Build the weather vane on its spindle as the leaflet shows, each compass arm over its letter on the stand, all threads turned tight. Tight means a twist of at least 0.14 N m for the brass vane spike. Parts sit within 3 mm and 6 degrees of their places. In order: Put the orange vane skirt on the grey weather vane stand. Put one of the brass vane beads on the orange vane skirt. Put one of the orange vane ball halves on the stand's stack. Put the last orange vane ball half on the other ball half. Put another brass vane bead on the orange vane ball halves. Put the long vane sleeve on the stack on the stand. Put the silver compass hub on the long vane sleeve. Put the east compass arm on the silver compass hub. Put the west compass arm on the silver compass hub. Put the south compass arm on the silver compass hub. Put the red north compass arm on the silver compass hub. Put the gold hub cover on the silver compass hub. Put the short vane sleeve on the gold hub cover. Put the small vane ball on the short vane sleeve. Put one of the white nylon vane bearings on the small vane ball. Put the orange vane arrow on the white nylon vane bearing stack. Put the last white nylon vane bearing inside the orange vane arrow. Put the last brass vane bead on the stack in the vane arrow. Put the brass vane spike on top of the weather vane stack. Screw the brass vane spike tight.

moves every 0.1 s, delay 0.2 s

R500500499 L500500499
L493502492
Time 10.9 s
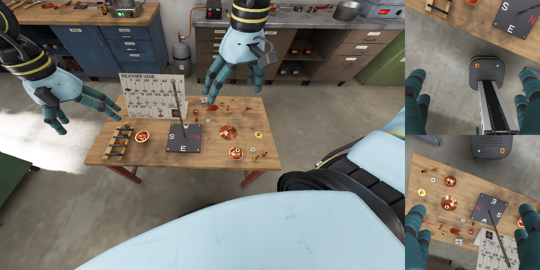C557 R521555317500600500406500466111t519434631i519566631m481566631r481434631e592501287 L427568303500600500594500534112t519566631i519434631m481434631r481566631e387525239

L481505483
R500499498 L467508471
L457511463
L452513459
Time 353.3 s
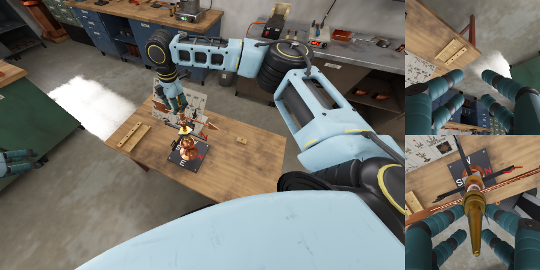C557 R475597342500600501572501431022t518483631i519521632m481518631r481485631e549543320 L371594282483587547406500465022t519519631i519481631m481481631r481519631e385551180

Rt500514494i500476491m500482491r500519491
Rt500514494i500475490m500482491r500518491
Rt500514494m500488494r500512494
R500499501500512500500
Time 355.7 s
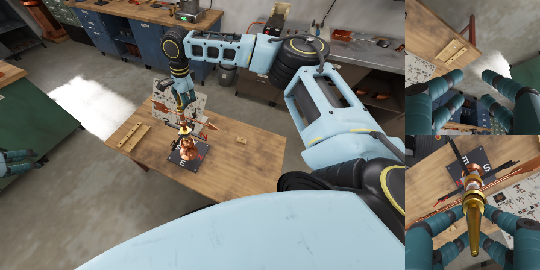C557 R484597348500600500448500585016t518485631i519518630m481507627r481495627e556541321 L371594282483587547406500465022t519519631i519481631m481481631r481519631e385551179

R497499487500568500500e498497500
R494499489500568500500e495497500
R492499490500567500500i499479492e495496499
R490499492500567501500e493495499
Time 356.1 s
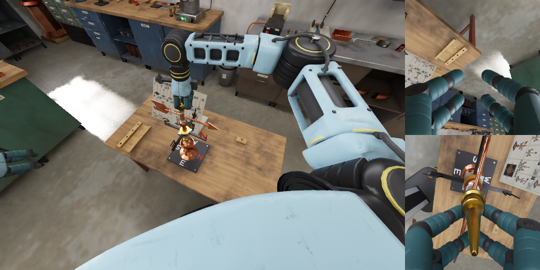C557 R484598344500600500528500596017t518485631i519518630m481507627r481495627e557540321 L371594282483587547406500465022t519519631i519481631m481481631r481519631e385551180

R489499495500567501500
R490499498500557500500t501507497i500489496m500495497r500505497
R493500500500539500500t500499500i500499500m500499500r500499500
R499500501501508500500t500498500i500502499m500502500r500498500
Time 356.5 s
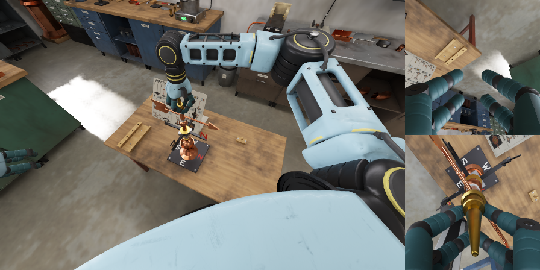C557 R481597341500600500590500544017t518485631i519518631m481507627r481495627e555538321 L371594282483587547406500465022t519519631i519481631m481481631r481519631e385551180

R506500502501473500500t500496500i500503499m500504500r500496500
R511500504500448500500t500493500i500506499m500510501r500489501e509500500
R513499505500436500500t501492500i500506500m500512503r500487503
R512499506500433500500t501495500i500504500m500511503r500487503
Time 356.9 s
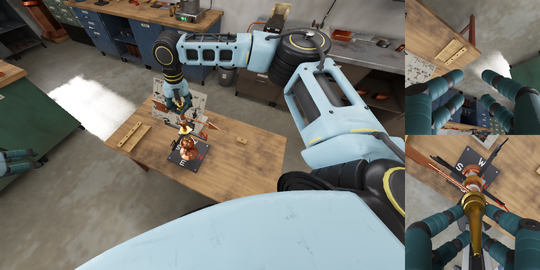C557 R480597341500600500597500525023t518482631i519522631m481509627r481493627e554538321 L371594282483587547406500465022t519519631i519481631m481481631r481519631e385551180

R510499507500432500500t501499500i500499500m500508502
R508499509500432500500m500505501r500495501e501504501
R506500512500433500500m500503501r500497501e500501500
R503500513500433500500
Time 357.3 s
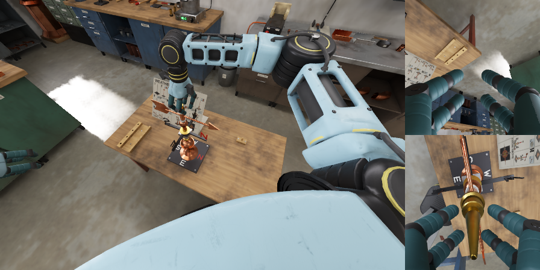C557 R484597343500600501549499587034t519476631i519526631m481520630r481480630e557540320 L371594282483587547406500465022t519519631i519481631m481481631r481519631e385551179

R500500512500433500500
R497499511500432500500
R495499510500432500500r500499500e488503500
R493499508500433500500e485501500
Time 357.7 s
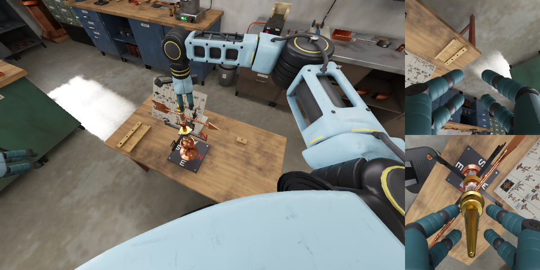C557 R484597347500600500468500595031t519477631i519524631m481523631r481477631e557541320 L371594282483587547406500465022t519519631i519481631m481481631r481519631e385551179

R492500506500433500500e486500499
R490500504500433500500
R489500502501433500500
R488499499501433500500
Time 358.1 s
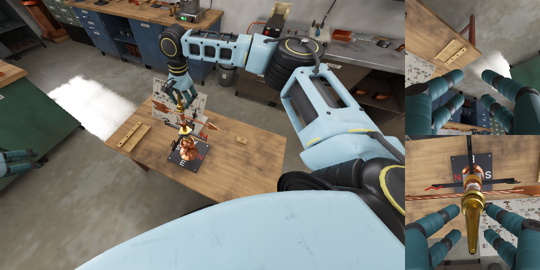C557 R482597351500600500408500539031t519477631i519524631m481523631r481477631e553541320 L371594282483587547406500465022t519519631i519481631m481481631r481519631e385551179

R489500496500432500500e488502498
R490499494500432500500e490500498
R491500491500433500500e493500498
R493499490500433501500e495500499
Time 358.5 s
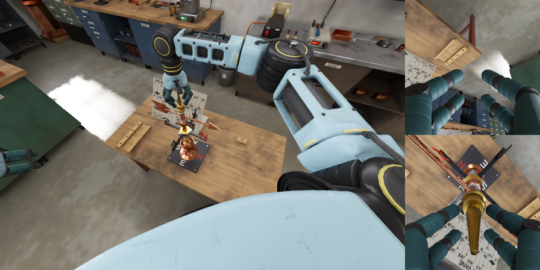C557 R477597351500600500409500458031t519477631i519524631m481523631r481476631e548543320 L371594282483587547406500465022t519519631i519481631m481481631r481519631e385551179

R496499488500433501500
R498499487500433500500
R501500486500433500500
R503500487500433500500t500504500i500490500m500495500r500510500e503502501
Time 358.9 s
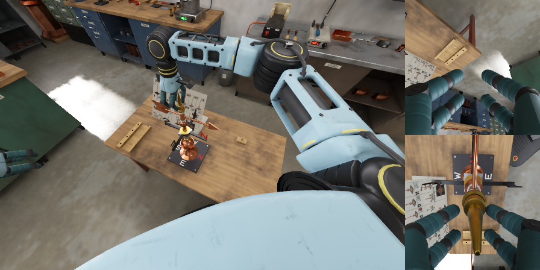C557 R474597348500600500471500404031t519477631i519524631m481523631r481476631e546543320 L371594282483587547406500465022t519519631i519481631m481481631r481519631e386551179

R506500487500433500500e507499501
R506499490500445500500t500504500i500494500m500495500r500505500
R505499495500467500500t500504500i500502499m500495500r500504500
Rt500504500i500503499m500495500
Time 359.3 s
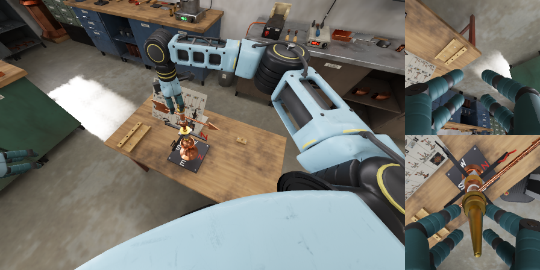C557 R474598343500600500551500414026t519479631i519522631m481520631r481482631e548544320 L371594282483587547406500465022t519519631i519481631m481481631r481519631e386551179

Rt500504500
Rt500502499i500493498m500496498r500504498
Rt500506497i500483495m500489495r500512495
Rt500511495i500475491m500482491r500519491
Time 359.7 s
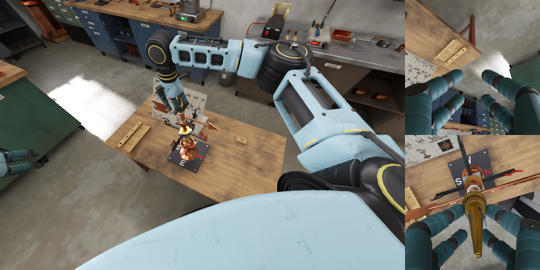C557 R475598342500600500574500432023t519484631i519523631m481515631r481485631e549543320 L371594282483587547406500465022t519519631i519481631m481481631r481519631e385551180

R501499499500504501500t500515493i500471488m500479489r500522488
R499499503500521500500t500521490i500465482m500477486r500523485
R497499506500541500500t500522489i500465481m500477485r500523485
R496499509500555500500t500523488i500464480m500476484r500524484e492498498
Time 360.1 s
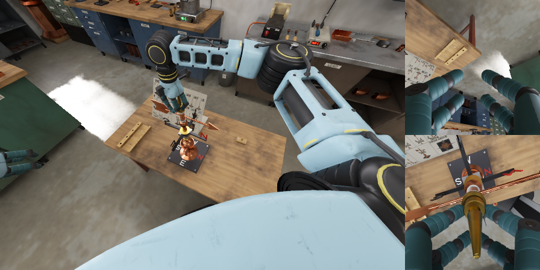C557 R475598342500600500573500431018t519485630i519519630m481506627r481495627e549544320 L371594282483587547406500465022t519519631i519481631m481481631r481519631e385551179

R498499511501560500500t500522489e491498499
R500499511501561500500i500463480e493499499
R502499511501562500500e496499499
R504499511501562500500e498497499
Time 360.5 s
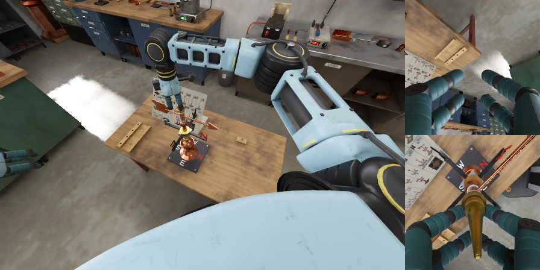C557 R474598345500600500522500403017t519486629i519519631m481506627r481496627e546543320 L371594282483587547406500465022t519519631i519481631m481481631r481519631e385551180

R506499510501562500500
R508499509500561500500
R510499508500561501500
R511499506501561501500e509498501
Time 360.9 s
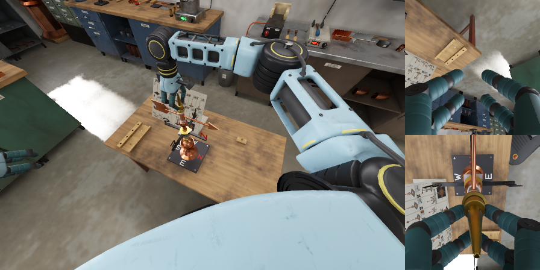C557 R475598349500600500448500415017t519485630i519519631m481506627r481496627e546543320 L371594282483587547406500465022t519519631i519481631m481481631r481519631e385551180

R512499504501562500500e509497501
R512499502500562500500e509497501
R512499500500560500500e510499501
R510499499500548500500e507497501
